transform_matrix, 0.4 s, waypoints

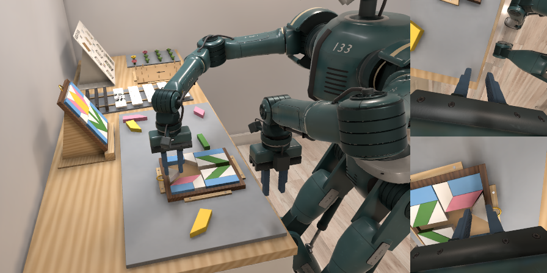R 531 -64 65, 1 0 -100, 100 1 1, 30. L 311 141 95, 1 0 -100, -100 -3 -1, 30. Base. Camera 604 845 645, -16 -87 -47, -98 21 -6
right matrix: -0.006 1.000 0.007 0.531 1.000 0.006 0.001 -0.064 0.001 0.007 -1.000 0.065; gripper: 0.030
left matrix: 0.032 -0.999 0.011 0.311 -0.999 -0.032 0.004 0.141 -0.004 -0.012 -1.000 0.095; gripper: 0.030
base: 0.000 0.000 0.000

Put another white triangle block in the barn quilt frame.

right matrix: -0.006 1.000 0.002 0.532 1.000 0.006 -0.003 -0.065 -0.003 0.002 -1.000 0.052; gripper: 0.001
left matrix: 0.032 -0.999 0.011 0.312 -0.999 -0.032 0.004 0.141 -0.004 -0.012 -1.000 0.094
